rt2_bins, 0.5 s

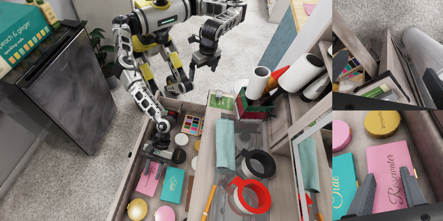R 697 -417 674, 44 -57 -70, -76 -65 6, 36. L 465 -27 826, 0 0 -100, 0 100 0, 110. Camera 895 -458 1397, -49 28 -83, 50 86 -1

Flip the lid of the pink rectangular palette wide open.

0 120 134 128 137 121 128 67 128 128 128 128 128 128 0
